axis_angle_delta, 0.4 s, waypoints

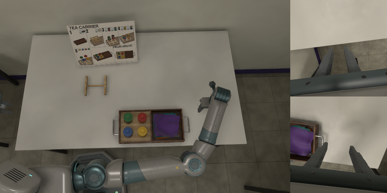R 345 -846 185, 0 1 -100, -10 -100 -1, 68. L 506 299 149, 14 -1 -99, -98 12 -14, 33. Base. Camera 60 -456 1417, 32 -4 -95, -12 -99 0

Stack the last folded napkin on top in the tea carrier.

right position: 0.3 -2.7 0.2; rotation: -0.98 -0.16 -0.12 1.0; gripper: 7.0
left position: 0.0 0.1 -0.1; rotation: -0.95 0.30 -0.01 0.1
base: 0.0 0.0 0.0
